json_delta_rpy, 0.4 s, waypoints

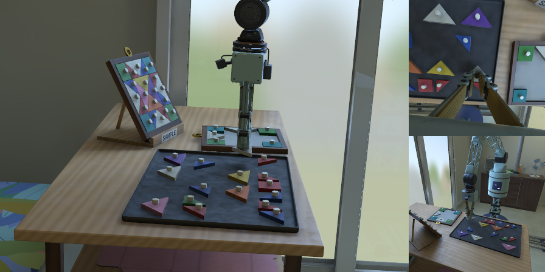R 825 -115 835, 1 0 -100, -9 -100 0, 13. Camera 863 1669 1293, 4 -97 -25, -100 -5 4

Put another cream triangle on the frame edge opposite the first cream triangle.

{"arm": {"position": {"x": -45.7, "y": -138.8, "z": 11.3}, "rotation": {"roll": 0.4, "pitch": 0.2, "yaw": 1.3}, "grip": 0.06}}
